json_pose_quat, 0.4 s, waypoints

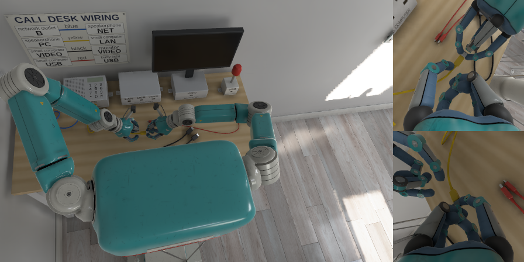R 363 27 84, 7 72 -69, -6 -69 -72, 0, tips 0 13 105, 10 0 121, 0 -16 78, -10 0 122. L 360 79 114, 11 -56 -82, -24 -81 53, 0, tips 0 -12 105, 20 0 123, 0 15 80, -20 0 123. Base. Camera -165 91 1196, 40 -22 -89, -21 -97 15
{"right": {"position": [0.363, 0.027, 0.084], "rotation": [0.390, -0.920, 0.043, -0.019], "gripper": 0.000, "thumb": [0.000, 0.013, 0.105], "index": [0.010, 0.000, 0.121], "middle": [0.000, -0.016, 0.078], "ring": [-0.010, 0.000, 0.122]}, "left": {"position": [0.360, 0.079, 0.114], "rotation": [0.287, 0.948, -0.102, 0.088], "gripper": 0.000, "thumb": [0.000, -0.012, 0.105], "index": [0.020, 0.000, 0.123], "middle": [0.000, 0.015, 0.080], "ring": [-0.020, 0.000, 0.123]}, "base": [0.000, 0.000, 0.000]}

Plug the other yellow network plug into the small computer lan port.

{"right": {"position": [0.364, 0.026, 0.085], "thumb": [0.000, 0.016, 0.102], "index": [-0.008, 0.000, 0.110], "middle": [0.000, -0.017, 0.079], "ring": [0.008, 0.000, 0.111]}, "left": {"position": [0.367, 0.075, 0.115], "rotation": [0.277, 0.958, -0.071, -0.019], "thumb": [0.000, -0.016, 0.102], "middle": [0.000, 0.017, 0.079], "ring": [-0.021, 0.000, 0.123]}, "base": [0.001, 0.000, 0.000]}
